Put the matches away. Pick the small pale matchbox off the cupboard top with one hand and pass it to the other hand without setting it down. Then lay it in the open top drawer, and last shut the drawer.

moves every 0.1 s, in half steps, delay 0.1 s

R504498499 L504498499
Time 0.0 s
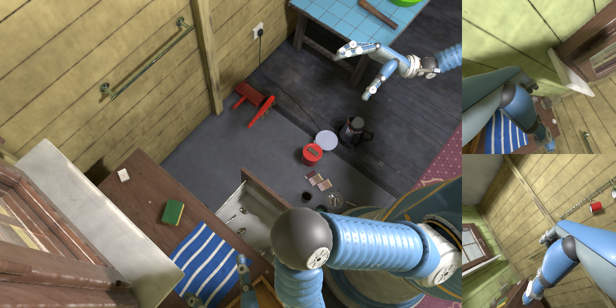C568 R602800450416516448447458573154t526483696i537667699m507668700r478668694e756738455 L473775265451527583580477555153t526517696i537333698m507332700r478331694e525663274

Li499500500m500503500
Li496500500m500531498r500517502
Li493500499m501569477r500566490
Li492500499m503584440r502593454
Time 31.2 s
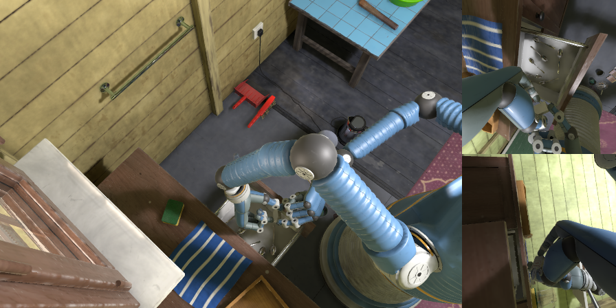C568 R530853330413545481496454411026t527540698i527612700m511571602r481568590e682825428 L522852330586550489549424542029t526464698i527387700m511430620r481435607e541700327

Rt502509498i501492499m500501499r500501500
hold
Lt500496500i500504500
L504498499t501488500i501512500
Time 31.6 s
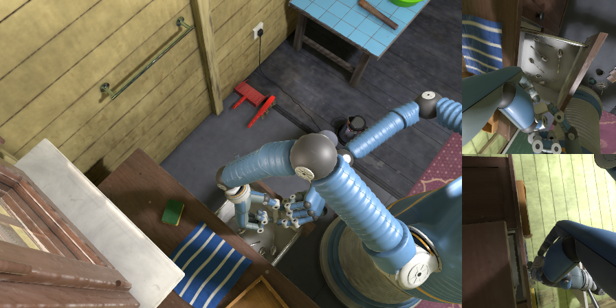C568 R530853330413545481496454411026t528541698i527612700m511572601r481569590e682825428 L522852330586550489549424542029t526464698i527387700m511430620r481435607e541700327

hold
Lt500499500i500503500
Lt500499499i500502499m500500499r500500498
Lt500495498i501506498m500500495r500500495
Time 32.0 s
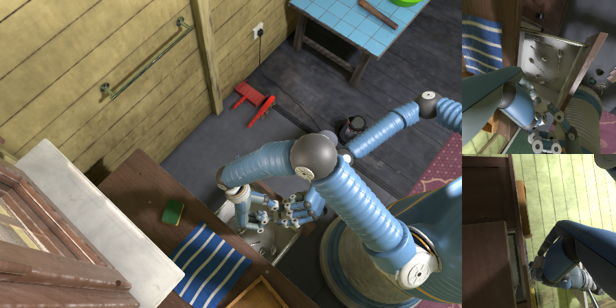C568 R530853330413545481496454411026t528541698i527612700m511572601r481569590e682825428 L522852330586550489549424542016t527455698i528395700m511430620r481435607e541700327

Lt501492498i501507498m500501495
Lt500494499m500501495r500500495
Lm500500495r500500495
Rt500507499 Lm500500495r500499495
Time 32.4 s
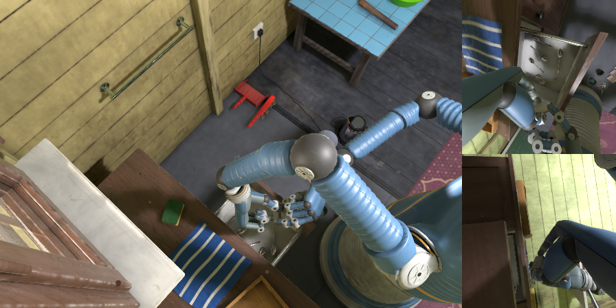C568 R530853330413545481496454411026t528541698i527612700m511572601r481569590e682825428 L522852330586550489549424542013t527453697i529397699m511431614r481435600e541700327

Li500506499m500500495r500499496
Lm500500495r500499496
Li501507499m500500495r500499496
Rt501506499i501494499 Lt500494499m500500495r500499496
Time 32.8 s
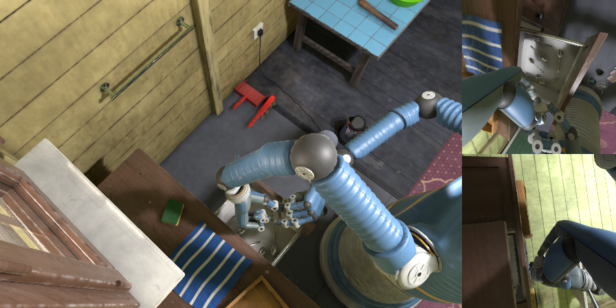C568 R530853330413545481496454411026t527540698i527612700m511572601r481569590e682825428 L522852330586550489549424542013t527453697i528397699m511430607r481434594e541700327

Rt500502500i500498500
Rt500499500i500501500 Lm500498497r500498498
Rt500498500i500502500
Rt500497500i500503500
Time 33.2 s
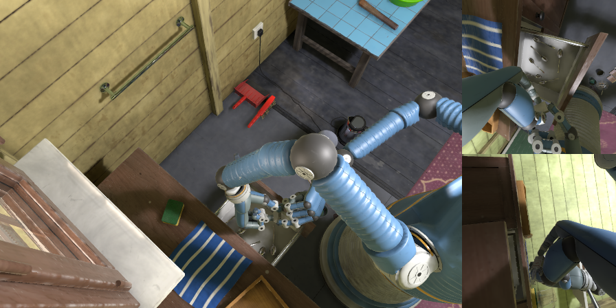C568 R531853330413545481496454411028t527539698i527613700m511572601r481569590e682825428 L522852330586550489549424542014t527453697i529397700m511429602r481432591e541700327

Rt500496500i499504500 Lt501493498i501508498m500499499
Rt500492500i499507500m500498508r500497507
Rt500493500i500505500m500497512r501495510
Rm500499513r501496511
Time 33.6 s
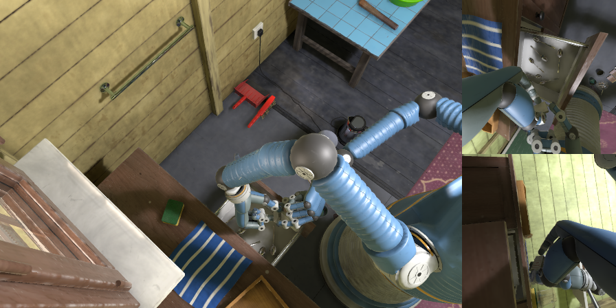C568 R530853330413545481496454411037t527533698i526620700m511570605r481567594e682825428 L522852330586550489549424542014t527453697i529398700m511428601r481431590e541700327

Rm500500510r500499509
Rm500501506
Rt499499500m500500504r500500503
R508498498r500500502 L500496500
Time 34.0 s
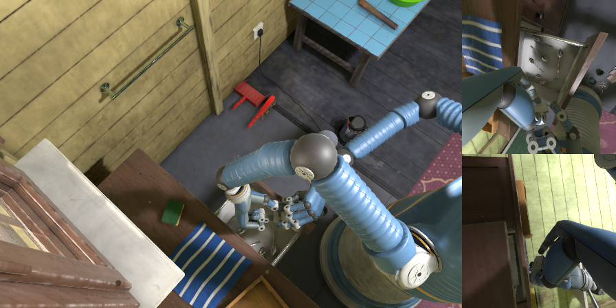C568 R530853330413545481496454411040t527530698i527621700m511570618r481565605e682825428 L522852330586550489549424542014t527453697i529398700m511428601r481431590e541700327

R526500498498502500500 L483488506501500504500
R547502502493502497500 L464480512502498508500
R552500524483506489500 L460482515505496522500
R544494552472508484500 L468490513507494533500
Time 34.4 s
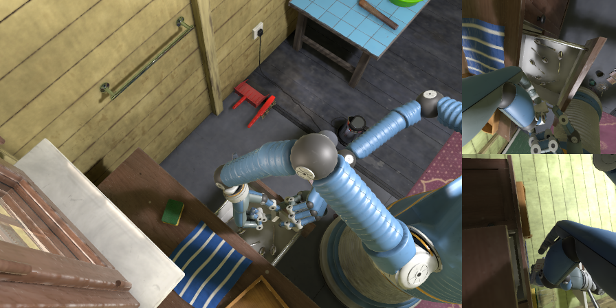C568 R534854330413545481494453412040t526529698i527621700m511570619r481565607e684825430 L519851331585551490551424542014t527453697i529398700m511428601r481431590e542699327

R527488580464510477500 L488502509508492545500
R516484595458512474500 L499510506509490553500
R510484602457512472500 L507514505510490555500
R506484605457514470500 L511516504510490557500
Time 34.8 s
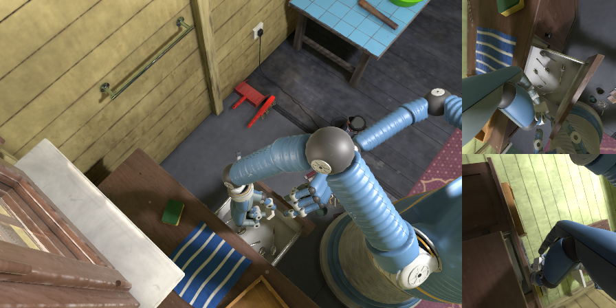C568 R539853340417552477484440422040t526529698i527621700m511570619r481565607e693827433 L515853333573568496564435541014t527453697i529398699m511428601r481431590e550693328

R506486603457514470500 L513518501508490558500
R507490599457514470500 L515518501508490558500
R510498586457516472500 L516520501508490556500
R516508574457516472500 L516524501508490556500
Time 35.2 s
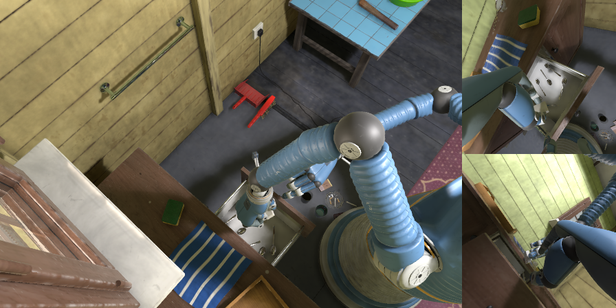C568 R540851355425558470469427439040t526529698i527621700m511570619r481565607e699828436 L515857334550587503578454542014t527453697i529398699m511428601r481431590e565687334

R522520557457516472500 L516528499510490555500
R527532541457516472500 L516534499509490553500
R533544522457514472500 L513544495509490553500
R540558504457514472500 L511558494509490553500
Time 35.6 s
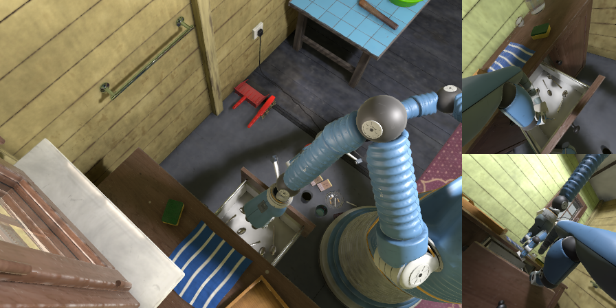C568 R543854364431561462453422459040t526529698i527621700m511570619r481565607e705829437 L516862335523597510586475544014t527453697i529398699m511428601r481431590e580690345

R549574479457514472500 L506584489509490549500
R557588461459514470500 L501610484507492543500e462670619
R564600443459514470500 L491632475505494532500e405676590
R565606431459514472500 L481644467
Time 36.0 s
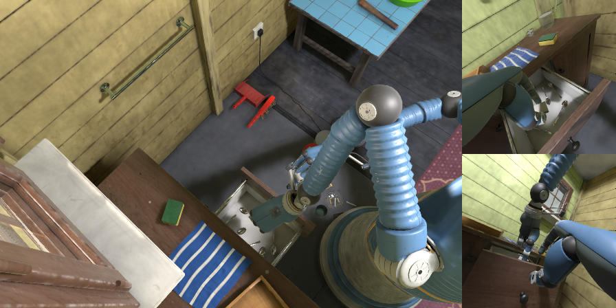C568 R550865361437562452439423481040t526529698i527621700m511570619r481565607e712836434 L514874334498599515588495547014t527453697i529398699m511428601r481431590e586706363

R566608428457514472500 L474646463
R566606428460512474500 L474640463
R560592438464510477500 L477628468
R548576449471508482500 L480614472500498500500
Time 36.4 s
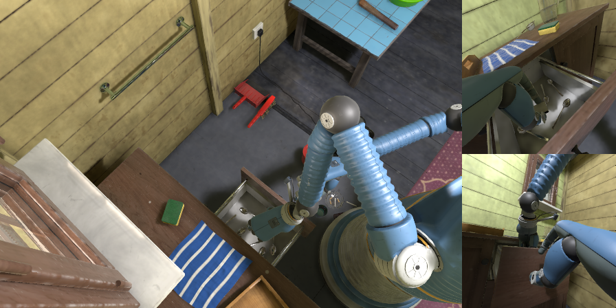C568 R560881350442559444428431501040t526529698i527621700m511570619r481565607e722849426 L510896329492599515588500548014t527453697i529398699m511428601r481431590e568730370

R534550466481506488500 L482596475e440614505
L485580479e455602501
L488562484
L491546488
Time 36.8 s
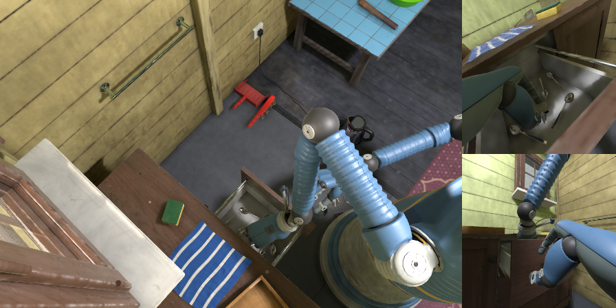C568 R565889345444557440424436511040t526529698i527621700m511570619r481565607e728857418 L507911326492599515587499549014t527453697i529398699m511428601r481431590e557748371

L494528493
hold
hold
hold
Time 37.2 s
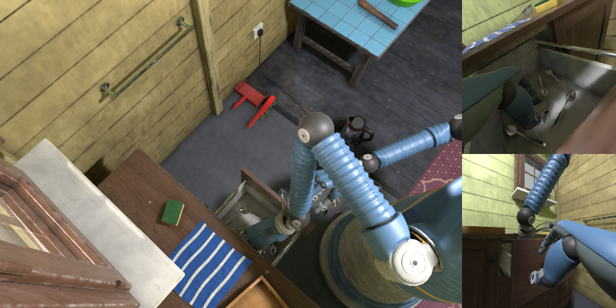C568 R565889345444557439423437511040t526529698i527621700m511570619r481565607e728857418 L506916325492599515587500549014t527453697i529398699m511428601r481431590e555754371

hold
hold
hold
R502502500
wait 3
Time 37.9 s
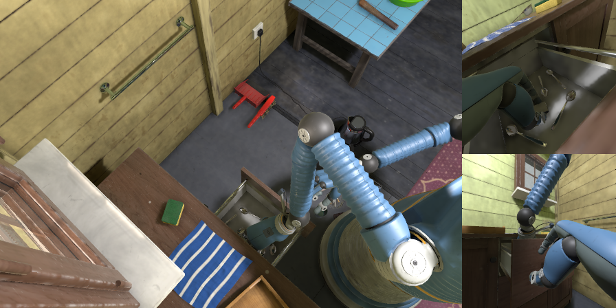C568 R565889345445557439423437511040t526529698i527621700m511570619r481565607e728857418 L506916325492599515587500549014t527453697i529398699m511428601r481431590e555755371

hold
L502500498t501496499i500504499
Lt501500500i500501500
Lt500501500i500498500
Lt500503500i500497500
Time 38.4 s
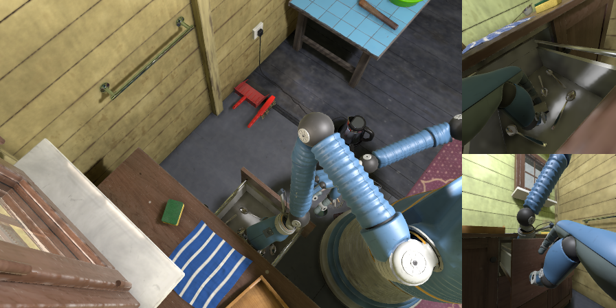C568 R565889345445557439423437511040t526529698i527621700m511570619r481565607e728857418 L506916324492599515587500549016t527454697i528397700m511428601r481431590e555755371

Lt500504500i500496500
Lt499505500i499495500m500501505r500502504
Lt500505500m500501509r500502508
Lt500505501i499497500m500501509r500502508
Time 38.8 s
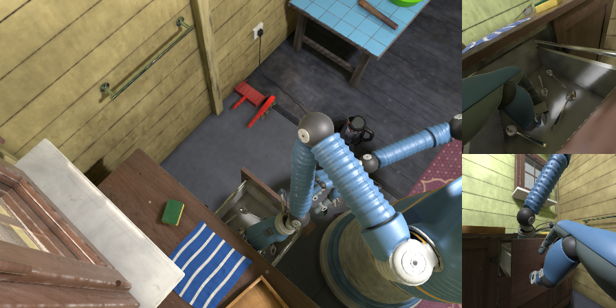C568 R565889345445557439423437511040t526529698i527621700m511570619r481565607e728857418 L506916324492599515587500549022t526459697i528392700m511429604r481433593e555755371

L502488502498500502500m500504508r500501509
L505470503497500507500i500499500m500502507r500502508
L506442511495498513500t500500501m500501506
L504412518496498517500t500498500r500501503
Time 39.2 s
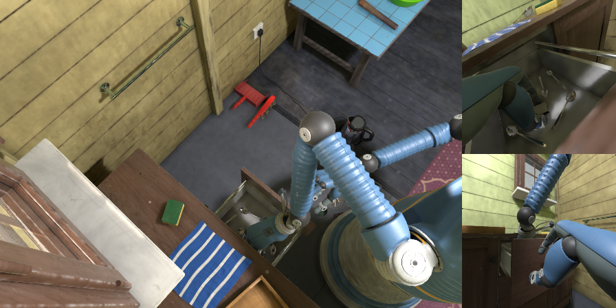C568 R565889345445557439423437511040t526529698i527621700m511570619r481565607e728857418 L506914325491599514587501549026t526463698i527389700m511432615r481435605e556754372

L496392529500498518500m499499503
L480380539508498519500e553414501
L463378549517500515500m499499502e515396476
L451378556527502511500m500499502e479388451
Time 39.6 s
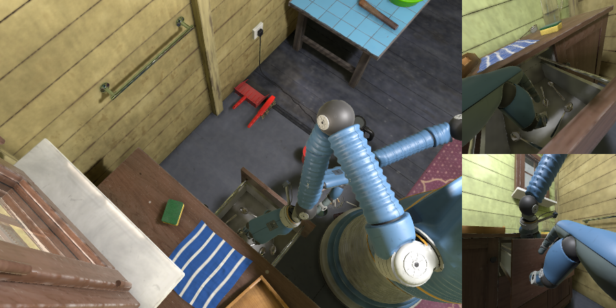C568 R565889345444557439423437511040t526529698i527621700m511570619r481565607e728857418 L505899329481597514586509550025t527461698i528389700m511431618r482436606e568745375

L443380559531504510500e455382432
L441382560535504509500e444384420
L439380560535504509500e445388414
L441380560537504509500e448396411
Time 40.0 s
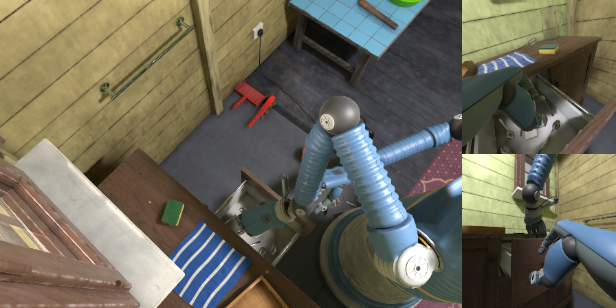C568 R565889345445557439423437511040t526529698i527621700m511570619r481565607e728857418 L496881338477593528586506550025t527461698i528389700m511430619r482436606e566726368

L443380559537502510500e454404412
L445380557537502512500
L446380554536502515500
L446380553536502517500
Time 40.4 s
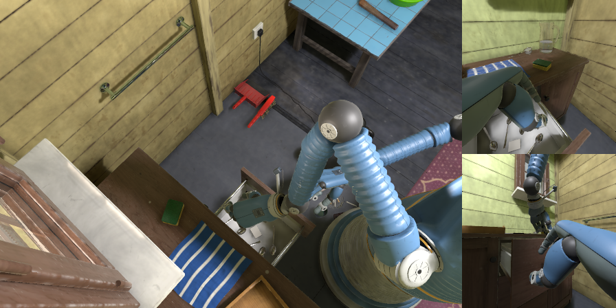C568 R565889345445557439423437511040t526529698i527621700m511570619r481565607e728857418 L486863348473585545587501550025t527461698i528389700m511430619r482436606e561709354

L451388549534502517500
L458402542530502516500
L470426531523500511500
L481454518
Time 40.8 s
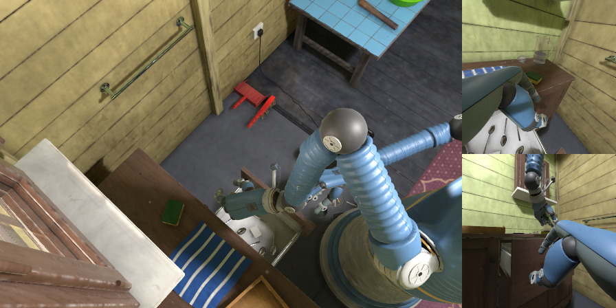C568 R565889345445557439423437511040t526529698i527621700m511570619r481565607e728857418 L478846356467574558587500549025t527461698i528389700m511430619r482436606e559697342

L492476510
hold
hold
hold
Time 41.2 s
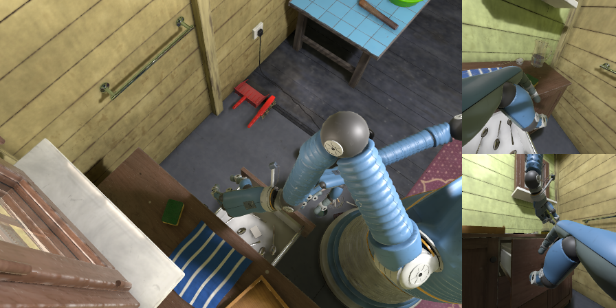C568 R565889345445557439423437511040t526529698i527621700m511570619r481565607e728857418 L476842358466571561587500549025t527461698i528389700m511430619r482436606e559695338

hold
hold
hold
L506498499
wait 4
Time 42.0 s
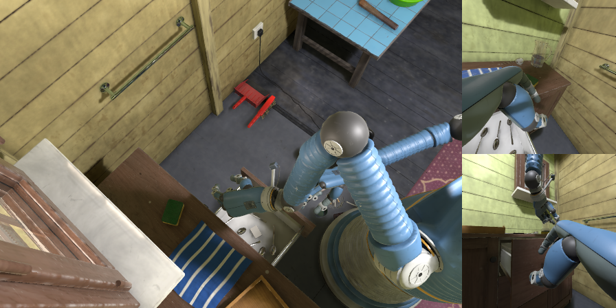C568 R565889345445557439423437511040t526529698i527621700m511570619r481565607e728857418 L477842358466571561587500549025t527461698i528389700m511430619r482436606e559695338

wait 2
Re483502497
Re484504493
Re487508488
Re487510486
Re488512484
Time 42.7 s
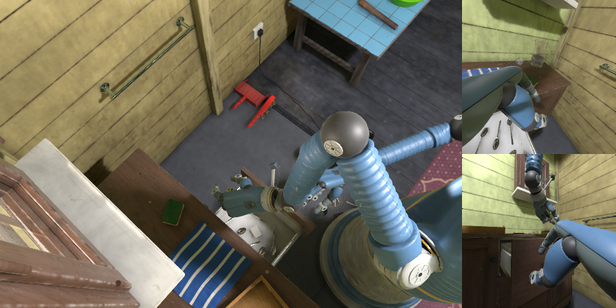C568 R565889345445557439423437511040t526529698i527621700m511570619r481565607e728857417 L477842358466571561587500549025t527461698i528389700m511430619r482436606e559695338

Re488512484
R502498500500500500500e490514482
Re491516477
Re492520473 Le486518511
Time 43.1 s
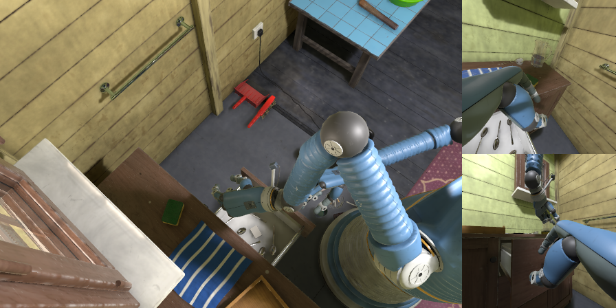C568 R565889345445557439423437511040t526529698i527621700m511570619r481565607e729859415 L477842358466571561587500549025t527461698i528389700m511430619r482436606e559695338

Re493522469
Re494526464
R500500498e492528463
R494500491e481522469
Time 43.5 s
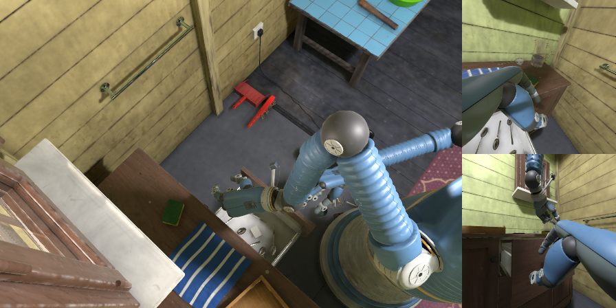C568 R565889345445557439423437511040t526529698i527621700m511570619r481565607e731862412 L477842358466571561587500549025t527461698i528389700m511430619r482436606e559695339

R484500481e467514478
R475500469e452504488
R465498459e439498493
R456498448e425494496
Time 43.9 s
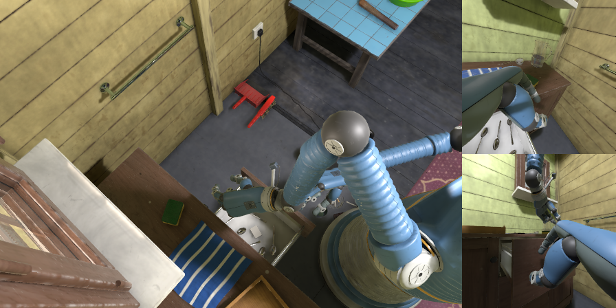C568 R563889343445557439423437511040t526529698i527621700m511570619r481565607e729864408 L477842358466571561587500549025t527461698i528389700m511430619r482436606e559695339

R449498441
R439498425i499502500
R431500415 L502498500
R420500405i499503500
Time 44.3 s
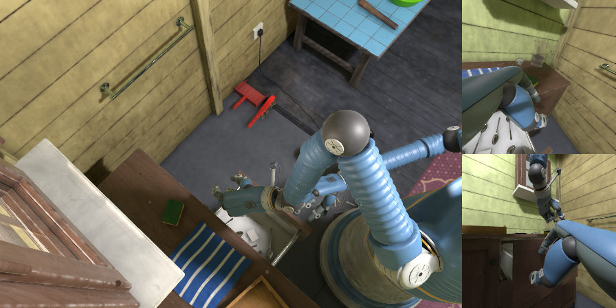C568 R556889335444556439423437511039t526529698i527618700m511570619r481565607e720864408 L477842358466571561587500549025t527461698i528389700m511430619r482436606e559695339

R415500398
R410498395i500504500
R410498395
R415498398
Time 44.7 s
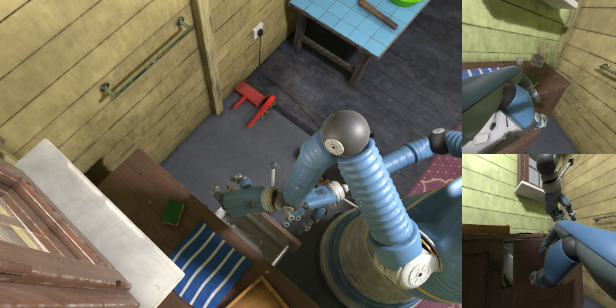C568 R543889322444556439423437511039t526529698i526619699m511570619r481565607e704862404 L477842358465571561587500549025t527461698i528389700m511430619r482436606e560695339

R420496405i499504501
R428496413 L504498499
R436496422
R442496431
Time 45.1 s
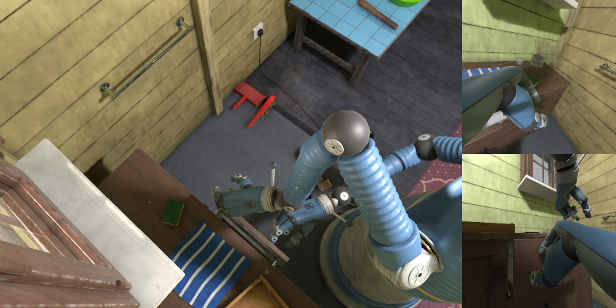C568 R531890307445556438423437511040t526529698i526620700m511570619r481565607e688860397 L477842358465571561587500549025t527461698i528389700m511430619r482436606e560695339

R450496439i500504500
R458494448
R466494458
R474494467
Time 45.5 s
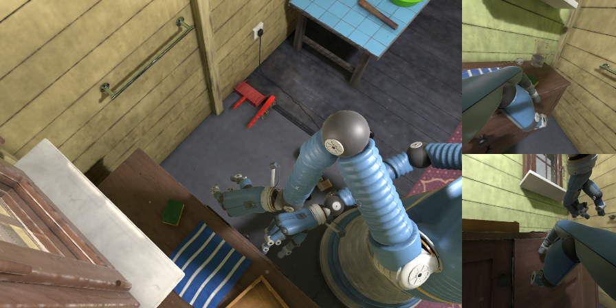C568 R522890298445557439423437511040t526529698i526621700m511570619r481565607e679859388 L477842358465571561587500549025t527461698i528389700m511430619r482436606e560695339

R482494475
R490494484i500503501
hold
hold
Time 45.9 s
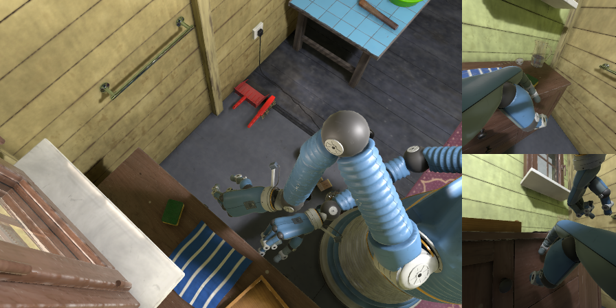C568 R519889294444557439423437511039t526529698i526619699m511570619r481565607e676858384 L477842358466571561587500549025t527461698i528389700m511430619r482436606e560695339

hold
R517490511i500506501
R538482533i500507501
R562470562 L504498499
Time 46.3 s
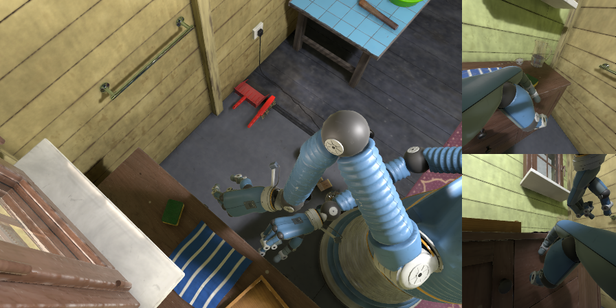C568 R519889294444556439424437512039t526529698i526619700m511570619r481565607e676859384 L477842358466571561587500549025t527461698i528389700m511430619r482436606e560695339

R580462589i500500499
R586460594i500497499
R577462582i500496499 L504498501
R555472556
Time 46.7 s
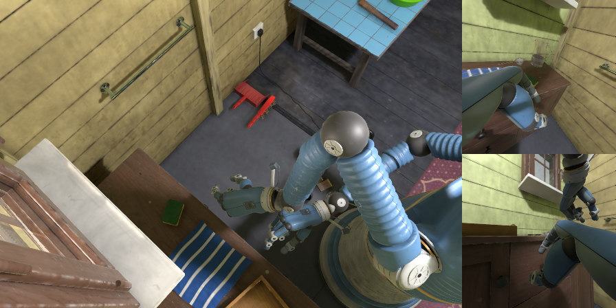C568 R528885305444557440423437512041t526529698i527623700m511570619r481565607e680851402 L477842358466571561587500549025t527461698i528389700m511430619r482436606e560695339

hold
R515490511 L502498498
hold
hold
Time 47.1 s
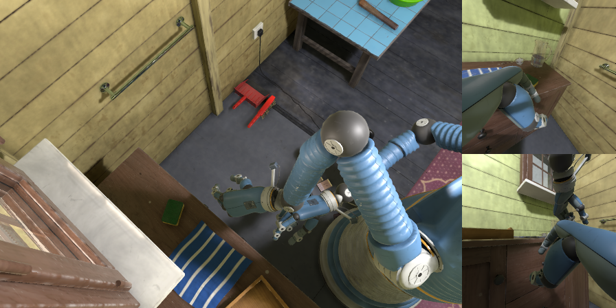C568 R535882311444557440423437511040t526529698i527621699m511570619r481565607e685848411 L477842358466571561587500549025t527461698i528389700m511430619r482436606e559695339

hold
hold
hold
R504496499
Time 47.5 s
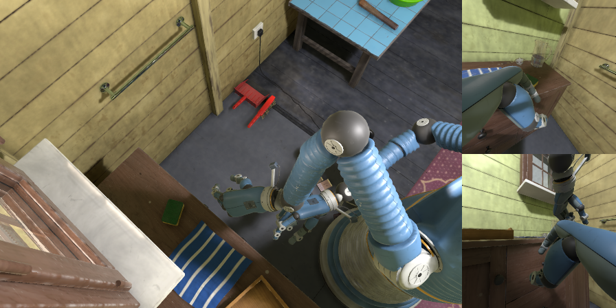C568 R535882312445557439423437511040t526529698i527621699m511570619r481565607e686848411 L477842358466571561587500549025t527461698i528389700m511430619r482436606e560695339

hold
hold
L504498499
hold
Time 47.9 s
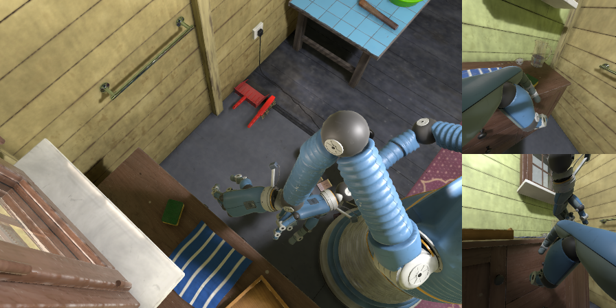C568 R535882312445557439423437511040t526529698i527621699m511570619r481565607e686848411 L477842358466571561587500549025t527461698i528389700m511430619r482436606e560695339

hold
hold
hold
hold
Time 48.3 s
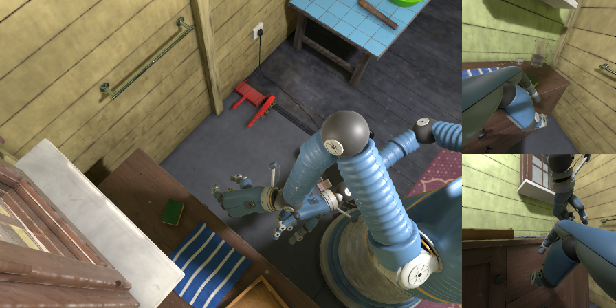C568 R535882312445557439423437511040t526529698i527621699m511570619r481565607e686848411 L477842358466571561587500549025t527461698i528389700m511430619r482436606e560695339

done
